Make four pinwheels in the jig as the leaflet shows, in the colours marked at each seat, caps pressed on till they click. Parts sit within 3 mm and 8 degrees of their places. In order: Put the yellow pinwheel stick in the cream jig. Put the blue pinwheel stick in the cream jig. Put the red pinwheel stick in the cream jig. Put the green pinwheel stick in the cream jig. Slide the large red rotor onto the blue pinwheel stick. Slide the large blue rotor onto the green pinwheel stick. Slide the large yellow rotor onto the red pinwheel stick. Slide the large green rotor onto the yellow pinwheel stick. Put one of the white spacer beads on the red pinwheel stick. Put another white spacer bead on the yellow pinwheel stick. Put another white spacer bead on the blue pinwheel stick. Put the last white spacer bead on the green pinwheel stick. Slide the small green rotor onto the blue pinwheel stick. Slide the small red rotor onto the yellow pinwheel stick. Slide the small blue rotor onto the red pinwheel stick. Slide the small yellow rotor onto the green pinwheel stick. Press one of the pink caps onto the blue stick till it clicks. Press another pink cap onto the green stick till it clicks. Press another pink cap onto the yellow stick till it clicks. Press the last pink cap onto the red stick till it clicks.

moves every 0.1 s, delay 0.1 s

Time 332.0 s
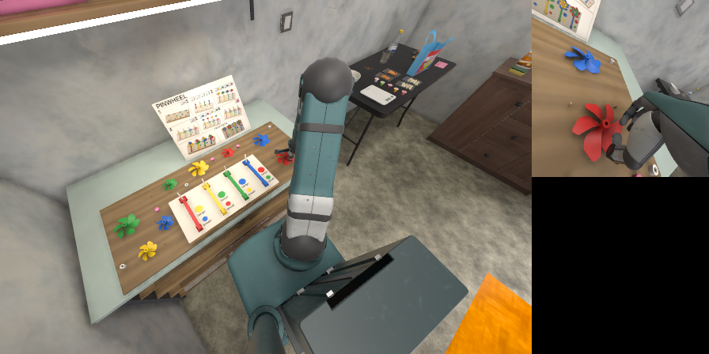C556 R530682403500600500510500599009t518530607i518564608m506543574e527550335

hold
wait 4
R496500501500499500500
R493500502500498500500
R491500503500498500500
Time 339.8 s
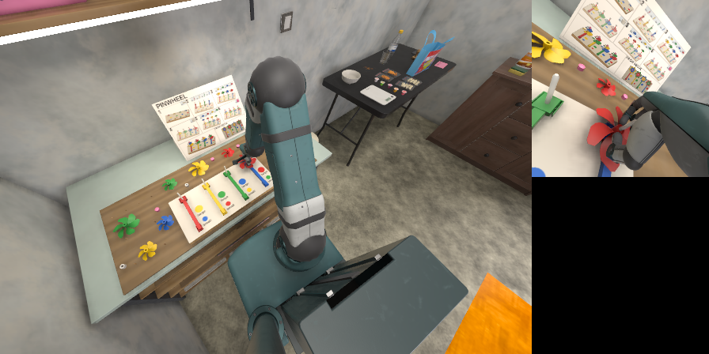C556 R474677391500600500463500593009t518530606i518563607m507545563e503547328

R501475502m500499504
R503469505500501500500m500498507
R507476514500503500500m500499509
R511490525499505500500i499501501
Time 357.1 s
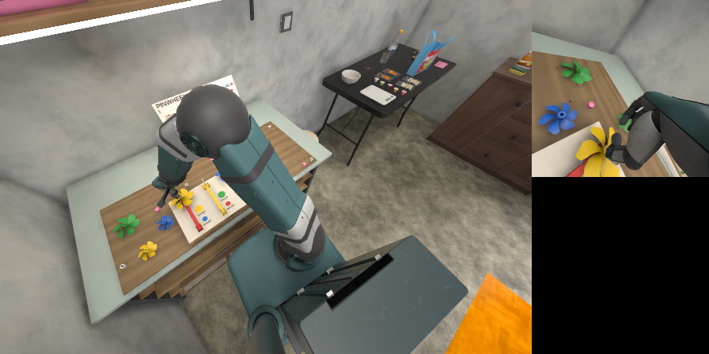C556 R400664336500600500410500543010t518529607i518565608m506543572e480544302

R456517479500493500500
R455517478500493501500
R455518478500493501500
R455518478500493501500
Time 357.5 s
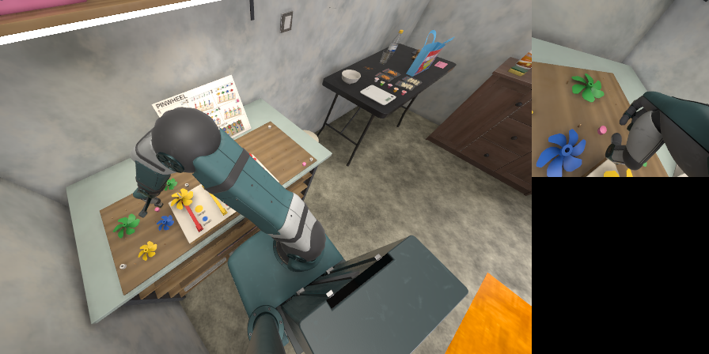C556 R382671327501600500406500533010t518529607i518565608m506544574e469552301

R454518478500494501500
R455518478500494501500
R457517479500495501500
R461515481500495501500
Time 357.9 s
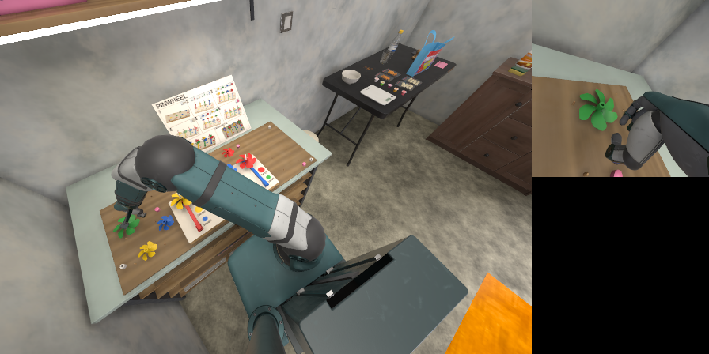C556 R363678319501600500403501525010t518529607i518565608m506544574e456564299

R471511486
R481507490500498501500
R491503495
hold
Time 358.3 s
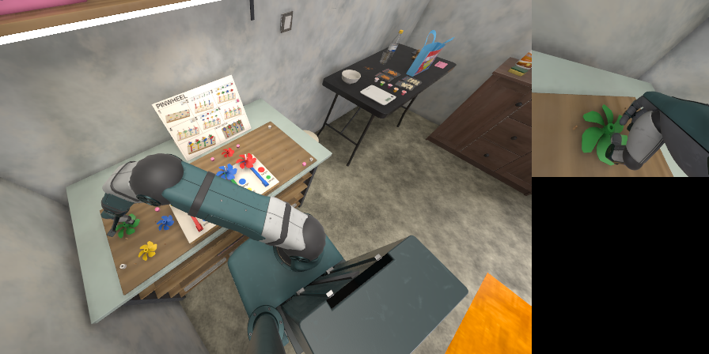C556 R352682314500600500402500521010t518529607i518565608m506544574e449574297

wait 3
R500500500
hold
hold
R500502499
R499504497
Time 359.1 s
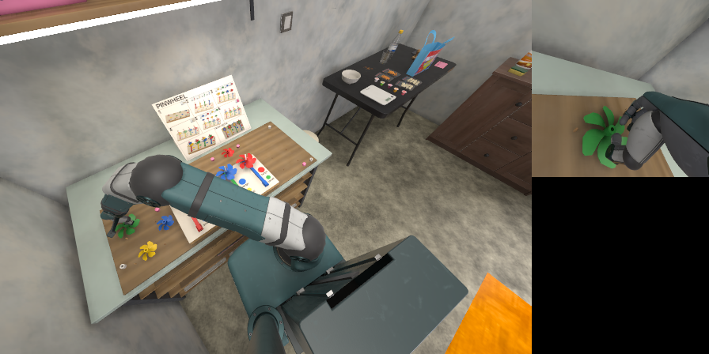C556 R352682313500600500402500521010t518529607i518565608m506544574e449575297

R499507495500499500500
R499508495
R500507497
R500505499t499505500i500495500
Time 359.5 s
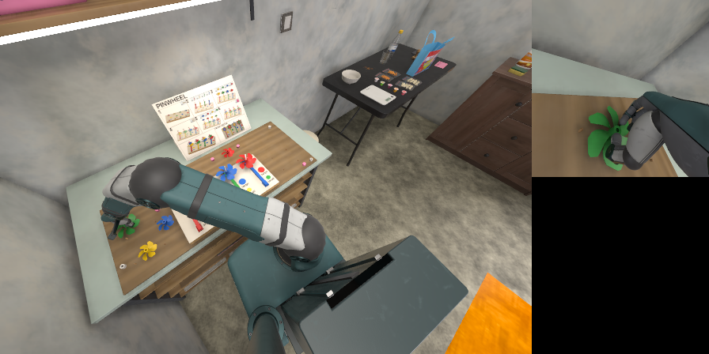C556 R352685312500600500402500520010t518529607i518565608m506544574e448576297

R500503500
Ri501495500
Rt500498500i501495500
Ri500497500
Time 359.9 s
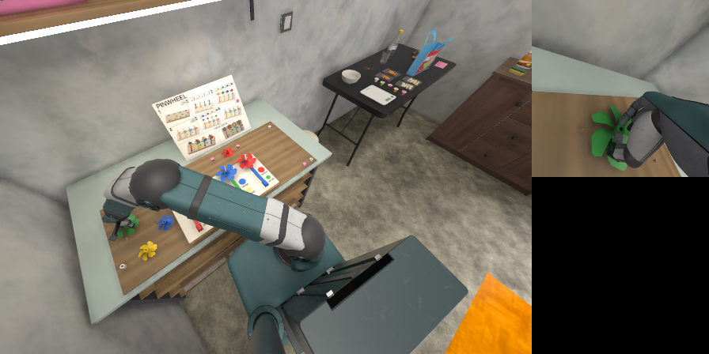C556 R352686311500600500402500520004t517533607i518561608m506544574e447577296

Rt501500499i500498499
Rt501504498i500498498m500500498
R500495500t501506497i501497497m500500497
R500489500
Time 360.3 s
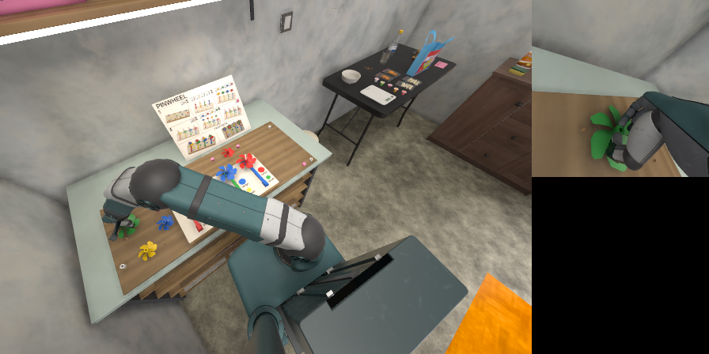C556 R352686311500600500402500520005t518532606i518559608m506544574e447577296

R500485500t500505498i501495498m500500497
R500486500i501494498m500500497
R500491500m500500497
Rt499502499i500496498m500500497
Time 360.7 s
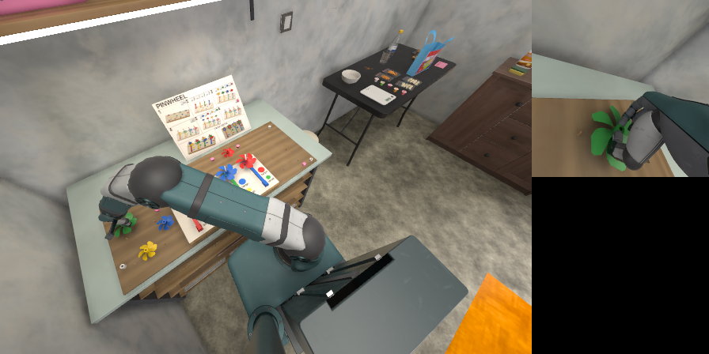C556 R352681311500600500402500520003t518533606i518559608m506544570e449574296

Rt499501500i500497499m500500497
hold
R501500501
R506498504
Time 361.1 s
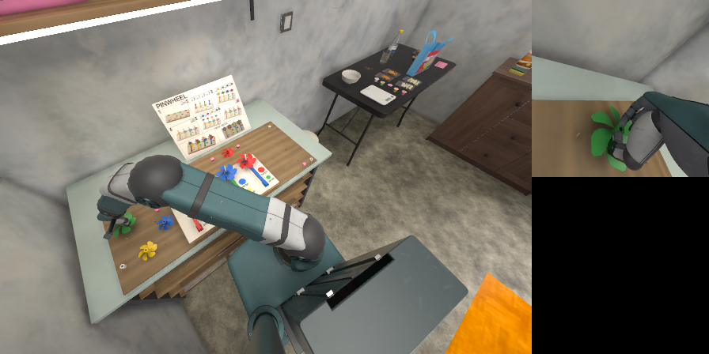C556 R352680311500600500402500520003t518533606i518559608m506544566e449574296

R512494507500501500500
R523489513500503500500
R533484519500505500500
R540482523500506500500
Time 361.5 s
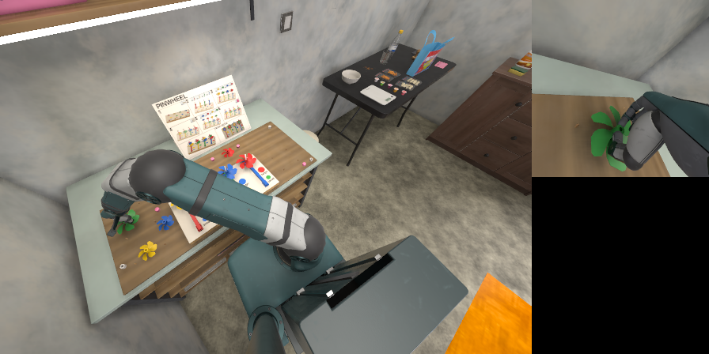C556 R357678314500600500402500522003t518533606i518559608m506544566e452569297

R542481525500506500500t500502499i501496498m500500501
R543480526500506499500m500501500
R544480526500507499500t500503498i501495497m500501499
R544480526500507499500m500501498
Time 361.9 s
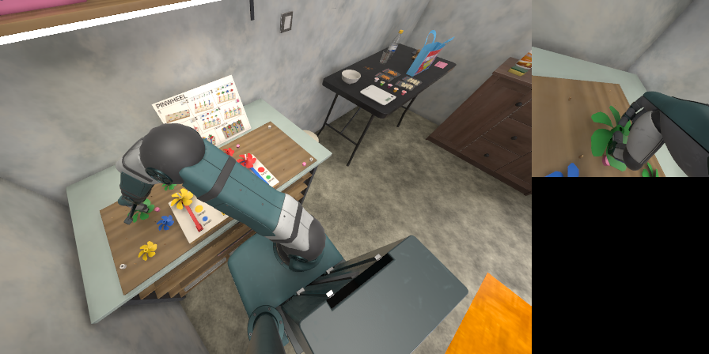C556 R374671324499600500405499530003t518533606i518559608m506544566e463557300

R544482527500508499500t500504498i501494497m500500498
R545485527500508499500m500500498
R546488528500509499500
R546493528500509499500
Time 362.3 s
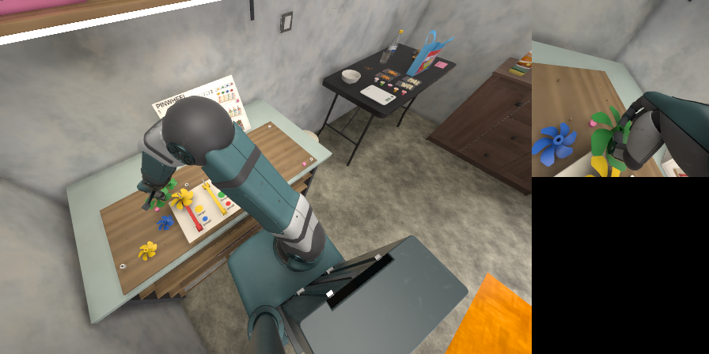C556 R392663334499600500408499540003t518533606i518559608m506545564e476547302

R547497529500510499500
R547500529500510499500
R547500529500511499500
R546500528500511499500
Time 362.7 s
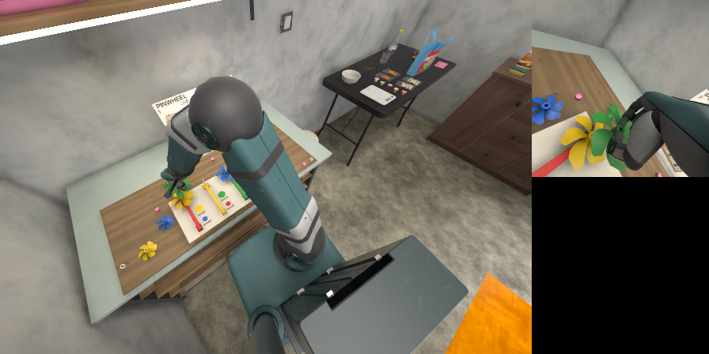C556 R410661345500600500415500553003t518533606i518559608m506545563e486542303

R542500526500510500500
R532501520500507499500
R520501514500505499500
R510501508
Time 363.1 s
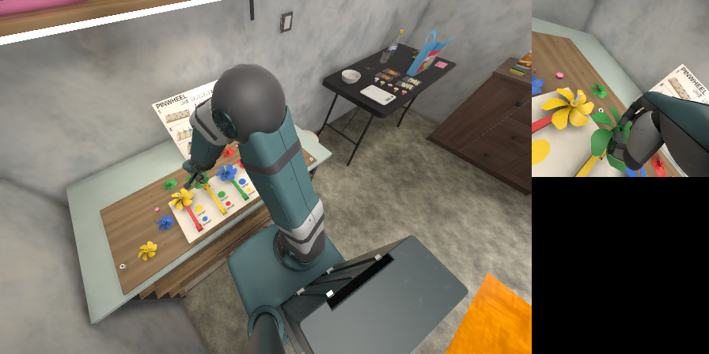C556 R426661354500600500423500564003t518533606i518559608m506545563e493539305

Rt500502499i501496497
R502500501t500501500i501497498m500500501
Rm500500502
Rm500499503
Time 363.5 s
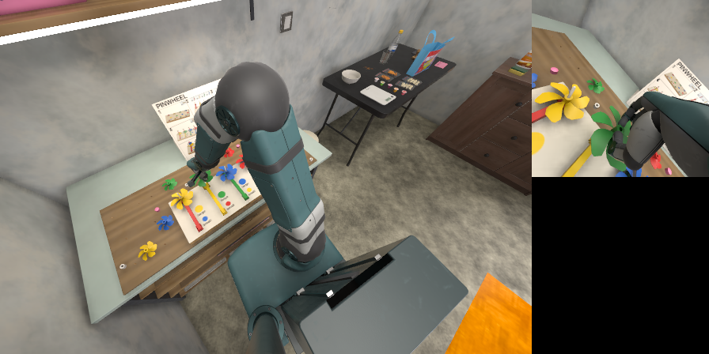C556 R429662356500600500424500565004t518533606i518559608m506545563e494539305

hold
hold
R500502500
R500505500
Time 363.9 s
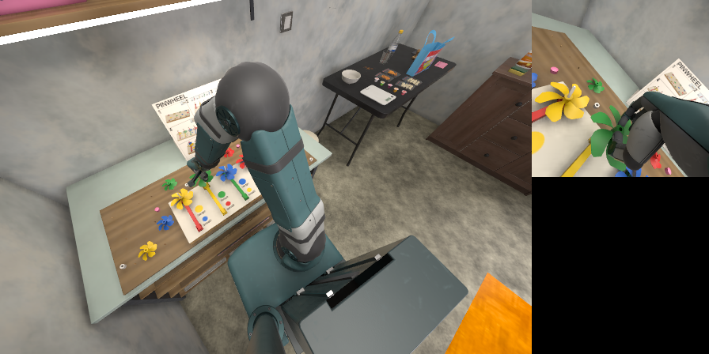C556 R429662356500600500424500565003t518533607i519559608m506544566e494539305

R500512500
R500520500
R500527501
R500531500
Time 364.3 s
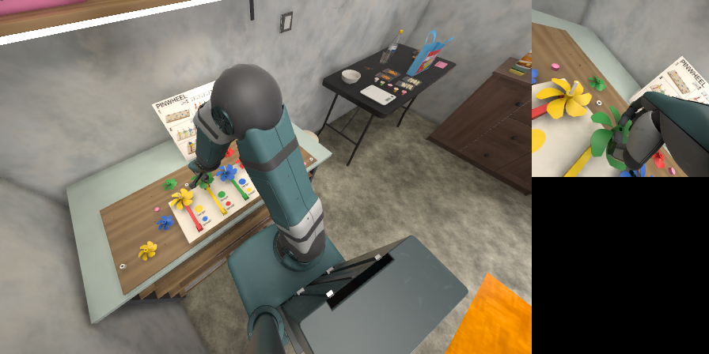C556 R429666356500600500424501565003t518533607i519559608m506544566e491541308

R501525500
R501516500
R500507500501500501500
hold
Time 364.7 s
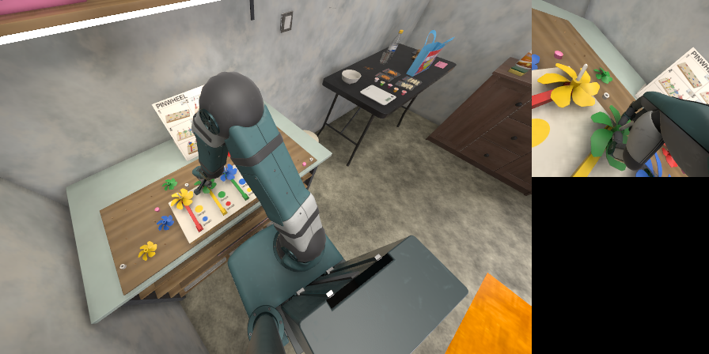C556 R429677356501600500424501565003t518533607i519559608m506544566e485546313

R500500500
Rm500500501
Rt500501499i500498499
Rt500501500i500499500m500501500
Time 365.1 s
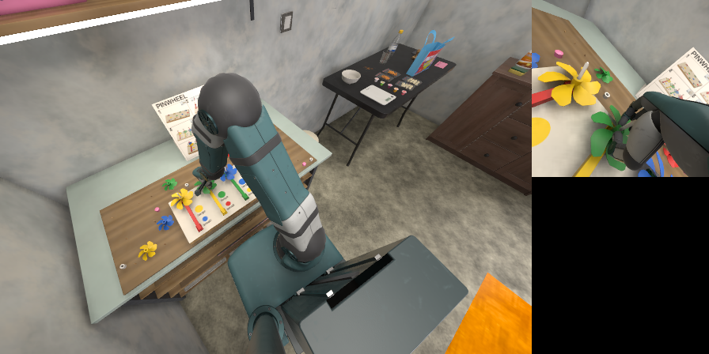C556 R429677356500600500424500565003t518533607i519559608m506544566e484547314

R500501500t500499500i500501500m500500499
Rt500496500i500503500
Rt500495502i500504500
Rt500496501
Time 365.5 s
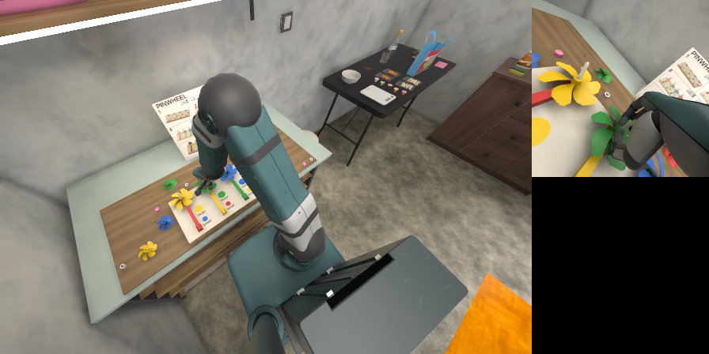C556 R429677356500600500424500565005t518532606i519560608m506544566e484547314

R500500500t500498500
R501495500t500498500
R500487500
R500474500t500501500i500501500m500500503
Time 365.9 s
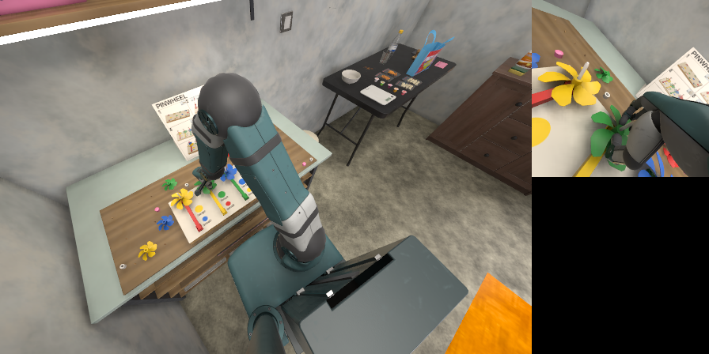C556 R429677356500600500424500565010t518528607i519563608m506544566e485546313

R498466500500499499500i499501500m500500506
R491470502501497498500m500500506
R482481504501494497500m500500505
R472499507503490495500m500500503
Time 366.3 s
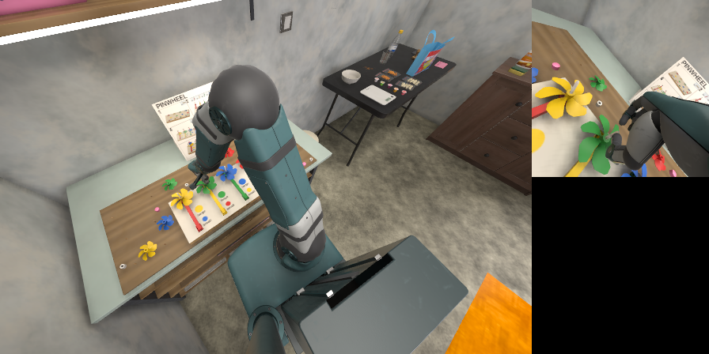C556 R427665357501600501423500564010t518529607i518564608m506544571e491541308

R465514509504487494500
R461524509504486494500
R461528508504486495500m500500501
R467529506504489496500
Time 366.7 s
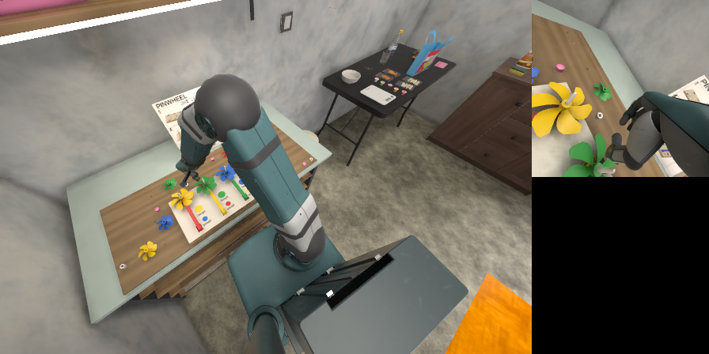C556 R415669360508599506413504550009t518529607i518564608m506544573e482547312

R475527505503491497500
R486520503
R494512501501498500500
R498505499
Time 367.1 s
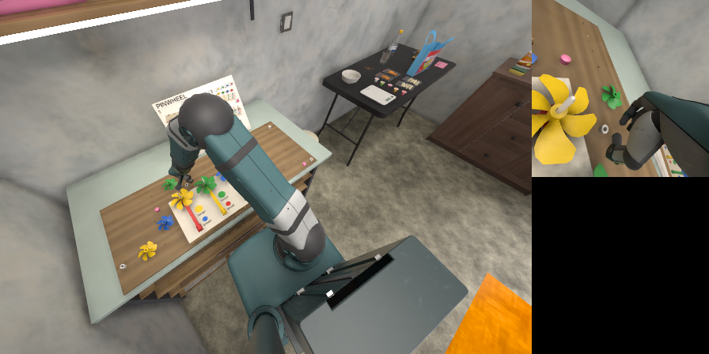C556 R404679363513599511408507539009t518529607i518564608m506543574e472557317

hold
R500500500500500500500
hold
hold
R500500500
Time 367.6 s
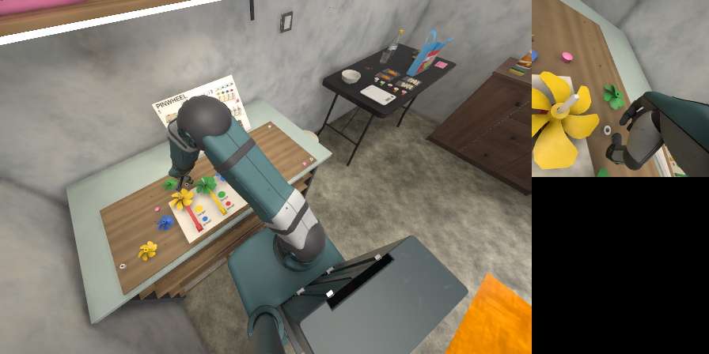C556 R404681363512599512408507538009t518529607i518564608m506543574e471558317

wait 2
R500505499
R499510497500499500500
R499515497
R500517497
R500513499
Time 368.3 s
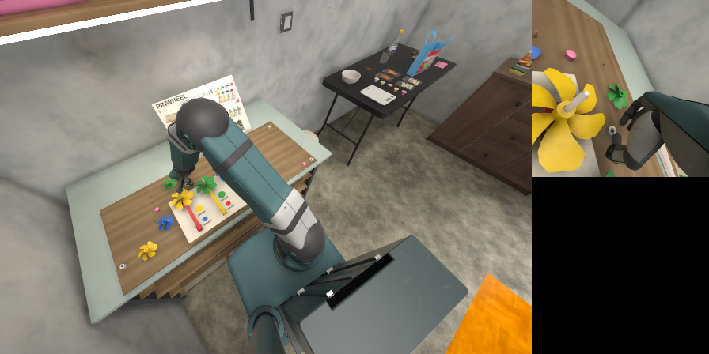C556 R403684362512599512407507537009t518529607i518564608m506543574e469560318

R500508499t500505500i501495500
R500504500
Ri501495500
R500501500t499500500i500497500
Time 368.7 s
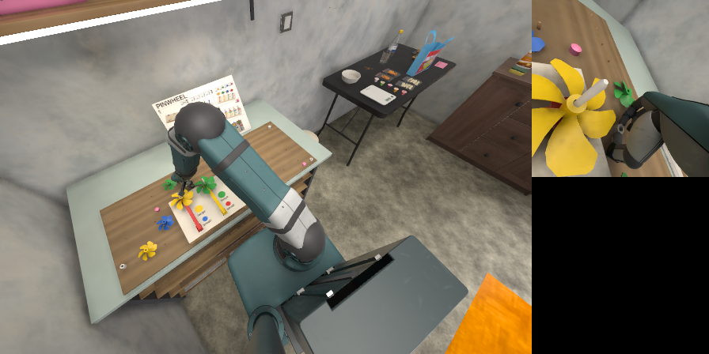C556 R403688362512599512407507537005t518532607i518561608m506544574e467562319

Rt500499499i500498499m500500499
Rt500500498i500498498m500500497
Rt501502498i501497498
R501496500m500500497
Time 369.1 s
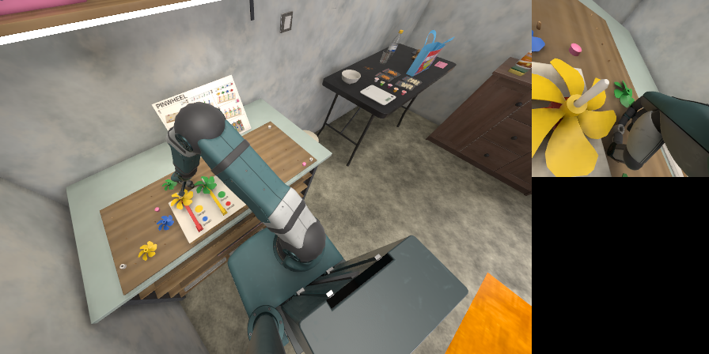C556 R403689362512599512407507537005t517532606i518559607m506544573e467562319

R501491500i500498500m500500497
R500483500t500502500m500500497
R500478501m500500497
R500480501i501497499m500500497
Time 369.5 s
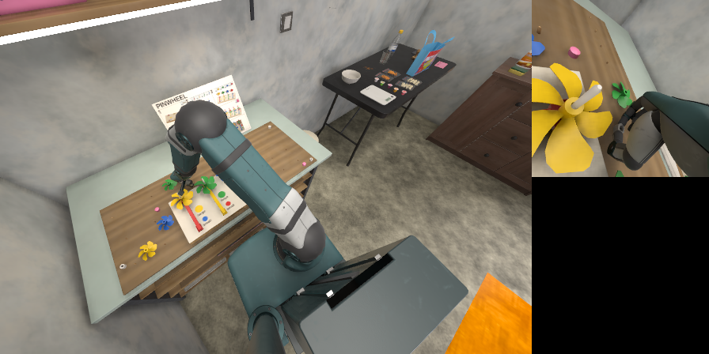C556 R404685362512599512407507537003t518533606i518560608m506544569e469560318

R500486500
R500494500
hold
hold
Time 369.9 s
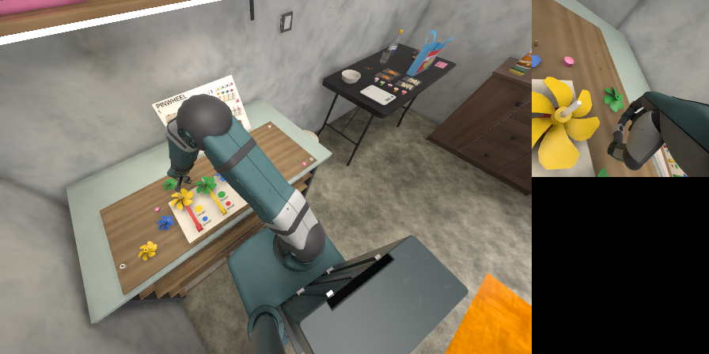C556 R403679362512599512407507537003t518533606i519559608m507544566e471557316

R500500500
R500499499
R501495495500499500500
R502490489500498500500
R504481477500496500500
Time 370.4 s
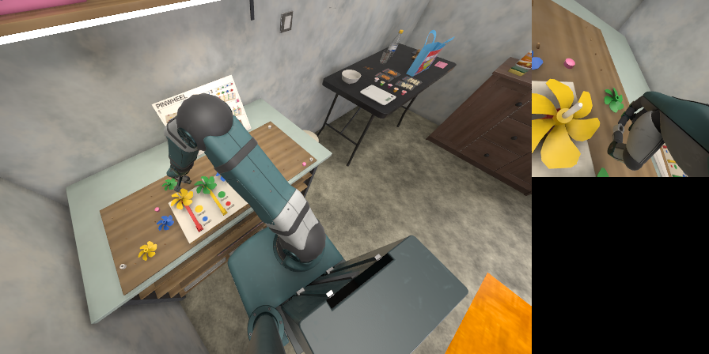C556 R404678360512599512407507536003t518533606i519559608m507544566e472556316

R505474466500495500500
R506472460500494500500
R506475461500494500500
R504483469499495499500
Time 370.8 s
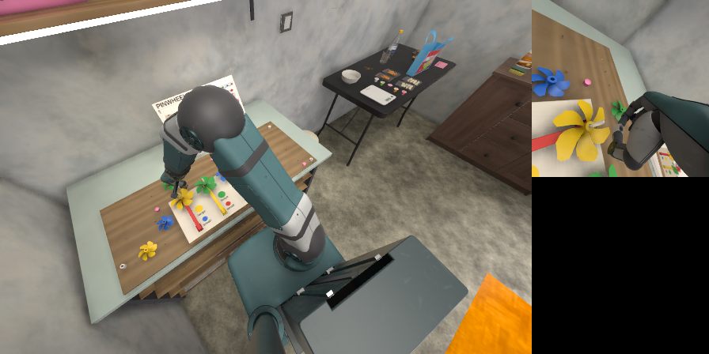C556 R406668347511599513405506529003t518533606i519559608m507544566e478548308

R502490479499496499500
R501496489
hold
hold
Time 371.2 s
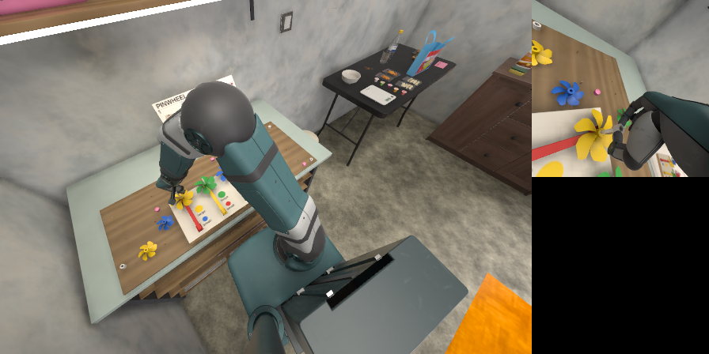C556 R407664339511599513403507525003t518533606i519559608m507544566e482543302

hold
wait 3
R500502500
R499504500
R499508500
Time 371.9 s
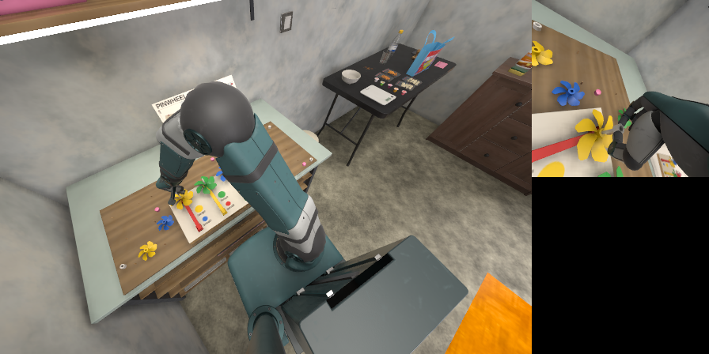C556 R407664339511599513403507525003t518533606i519559608m507544566e482544302

R500512501
R500518501
R500522500
R500518500
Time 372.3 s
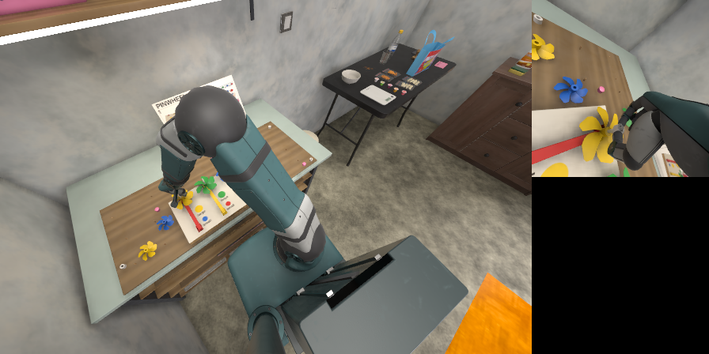C556 R407670339511599513403507525003t518533606i519559608m507544566e479546304

R501511500
R501505500
hold
hold
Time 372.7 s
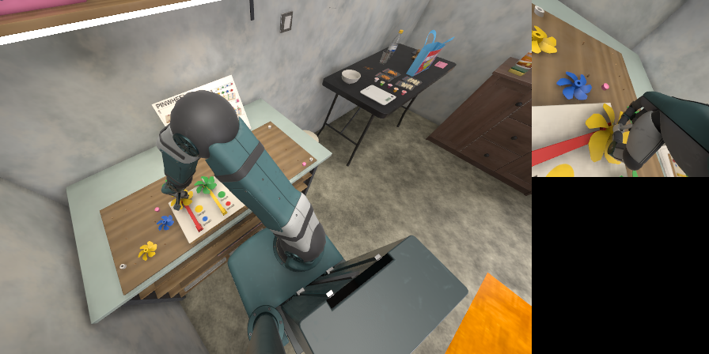C556 R407675339511599513403507525003t518533606i519559608m506544566e476548305

R500501500i500497499
Rt500501500i500499500
Rt500499500i500501500
Rt500496501i500503500
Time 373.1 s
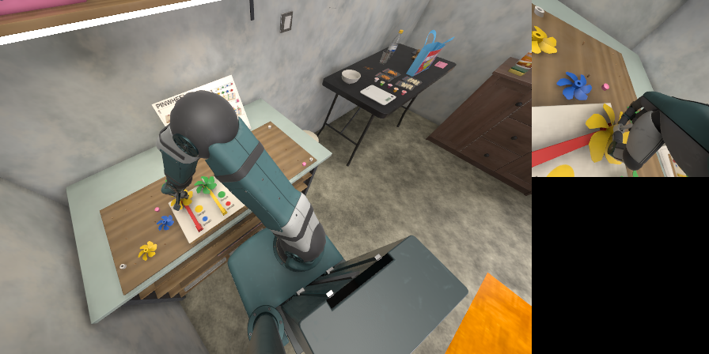C556 R407675339511599513403507525003t518533606i519559608m506544566e475548305

Rt500496500i500504500
hold
R500493501
R500485500
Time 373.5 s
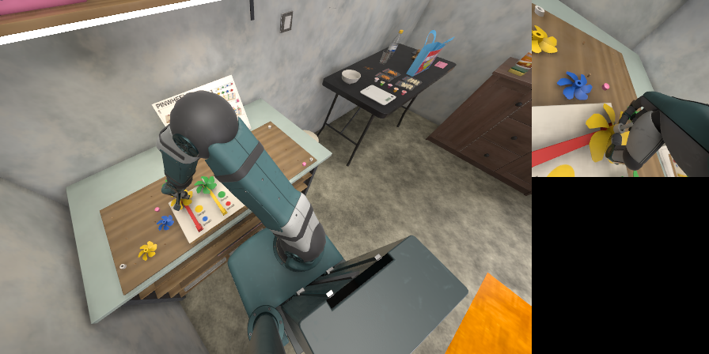C556 R407675339511599513403507525009t518529606i519563608m506544566e475549305

R498475497
R496472492499500501500i500501500m500500502
R489480482497501502500i499501500m500500505
R482494472496501503500m500500506
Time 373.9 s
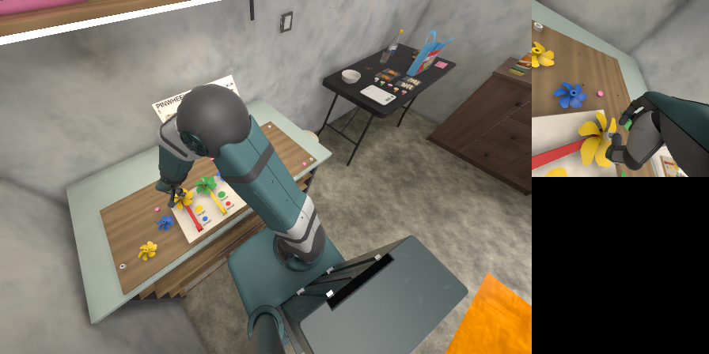C556 R405665337510599512403506525010t518529606i519564608m506544567e480544302

R476506464494500503500m500500505
R474513459494501503500m500500503
R473516456493501504500m500500502
R472517455493501504500
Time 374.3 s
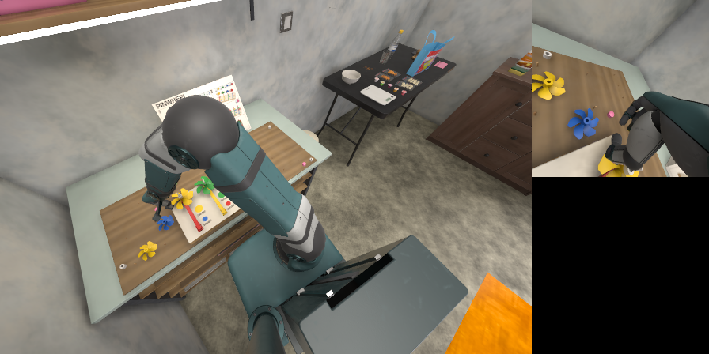C556 R396668322505600504403504526010t518529606i518564608m506543573e476546298

R472517455493501503500
R472516456492502503500
R473516456492502503500
R473517455492502503500
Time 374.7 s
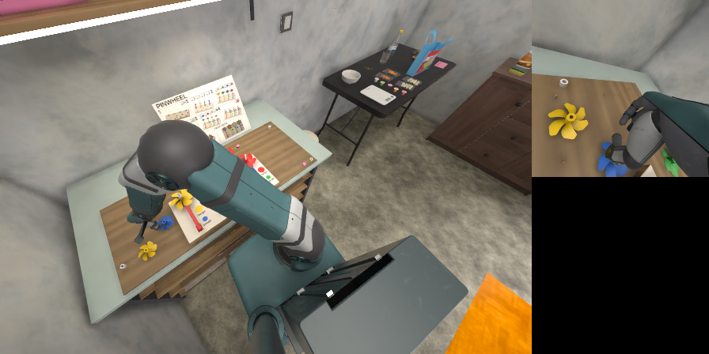C556 R384675304501600493404503527010t518529606i518564608m506543574e467552293

R473517455492502503500
R473516456492502503500
R474515458492502502500
R476514462493503502500
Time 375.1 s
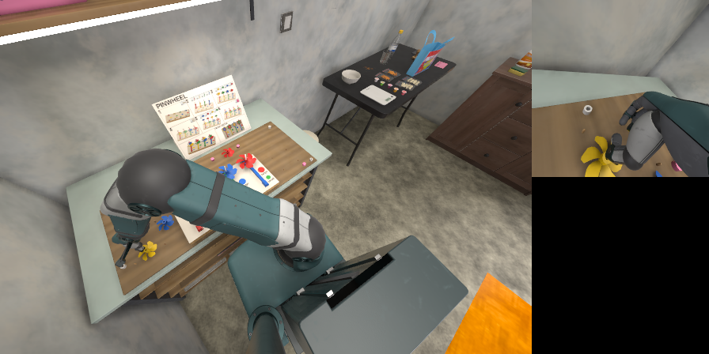C556 R373681286498598482405503530010t518529606i518564608m506543574e458559287

R482511471495502501500
R489507481496501501500
R495503491
hold
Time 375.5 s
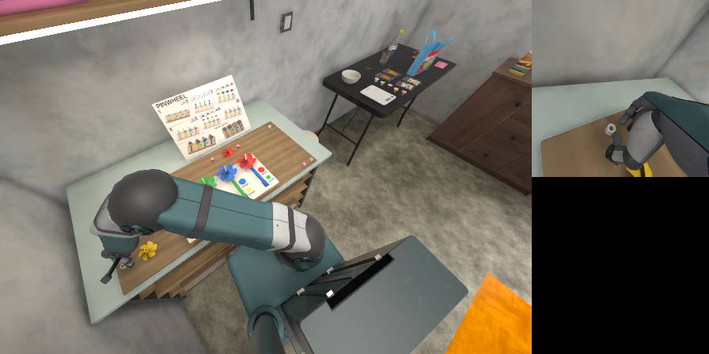C556 R366686275496597476405505532010t518529606i518564608m506543574e453566282

hold
R501500499
R501500499500500500500
hold
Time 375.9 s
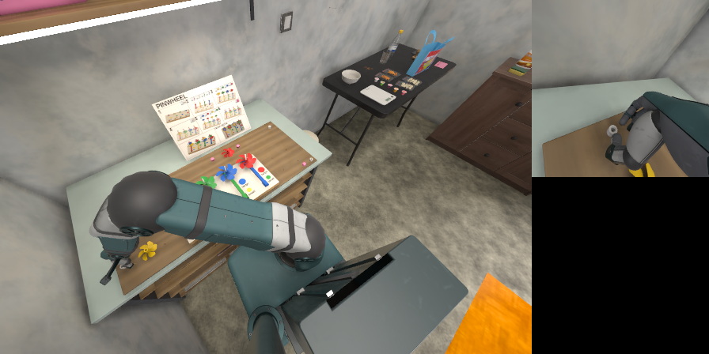C556 R366686274496597476405504532010t518529606i518564608m506543574e452566282

hold
R500501499
R499502496500499500500
R498505494
R499506493500499500500
R499506495
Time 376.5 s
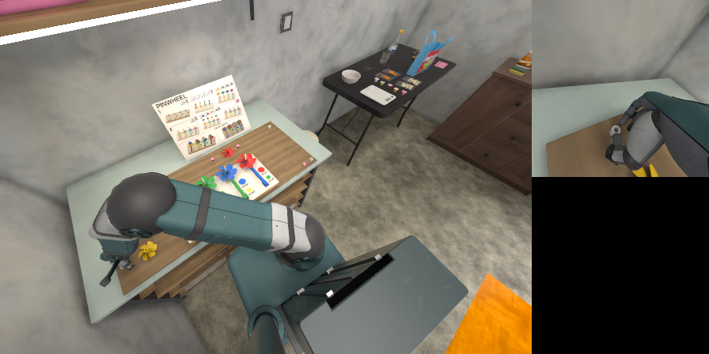C556 R365687273496597476405504531010t518529606i518564608m506543574e452567281

R500504498t500505500i501495500
R500503500
Ri500495500
Ri500495500
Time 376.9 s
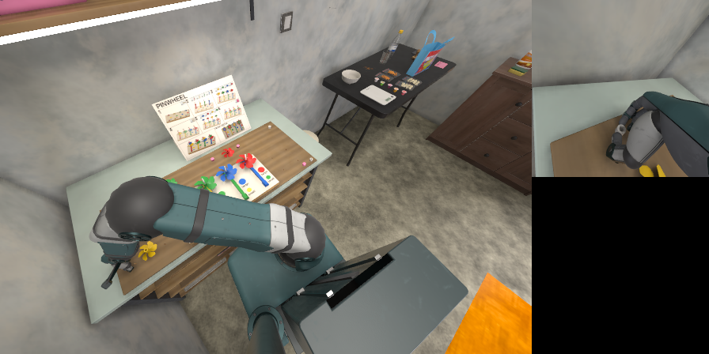C556 R365689272497597475405504531005t518532606i519561608m506543574e451569280

Rt500499499i500498499
Rt500500499i500498498m500500497
hold
R500494500t500504499i500497499m500500497
